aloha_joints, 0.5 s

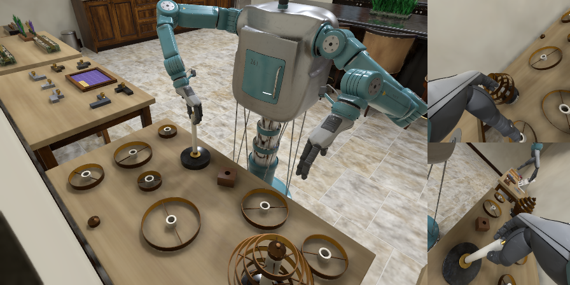R joints 105 39 -125 106 114 -27 -34, 425 -97 988, 0 0 -100, 14 99 0, 30, tips 15 24 125, 21 69 126, 4 69 125. L joints 14 64 9 118 60 -84 22, 439 420 1095, 0 0 -100, -100 0 0, 96, tips 15 12 123, 21 -106 124, 4 -106 125. Torso joints 386. Base. Camera 975 598 1542, -55 -57 -61, -73 69 1
[0.249, 1.123, 0.149, 2.062, 1.050, -1.464, 0.380, 1.00, 0.015, 0.012, 0.123, 0.021, -0.106, 0.124, 0.004, -0.106, 0.125, 1.837, 0.672, -2.180, 1.855, 1.985, -0.469, -0.598, 0.31, 0.015, 0.024, 0.125, 0.021, 0.069, 0.126, 0.004, 0.069, 0.125, 0.386, 0.000, 0.000, 0.000]

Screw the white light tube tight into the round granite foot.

[0.250, 1.125, 0.151, 2.062, 1.053, -1.465, 0.379, 1.00, 0.015, 0.012, 0.123, 0.021, -0.106, 0.124, 0.004, -0.106, 0.125, 1.610, 0.630, -1.860, 1.614, 2.162, -0.946, -1.227, 0.31, 0.015, 0.024, 0.125, 0.021, 0.069, 0.126, 0.004, 0.069, 0.125, 0.385, 0.000, 0.000, 0.000]
